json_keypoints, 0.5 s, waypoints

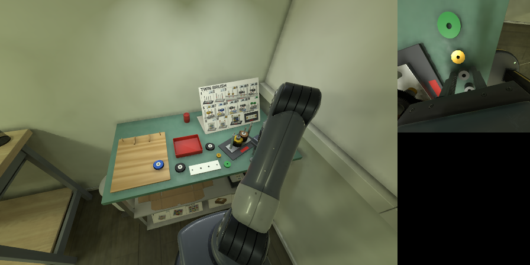R 406 -331 834, -1 1 -100, -95 -33 0, 37. Base. Head -16 46. Camera 18 130 1543, 67 -19 -72, -28 -96 0
{"arm": {"points": [406.6, -331.7, 953.8, 432.9, -321.6, 833.8, 379.1, -340.1, 833.9]}, "base": [0.0, 0.0, 0.000], "head": [-0.279, 0.802]}

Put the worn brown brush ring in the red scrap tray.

{"arm": {"points": [405.7, -330.8, 959.7, 432.7, -320.6, 839.7, 378.0, -339.5, 839.8]}, "head": [-0.282, 0.801]}
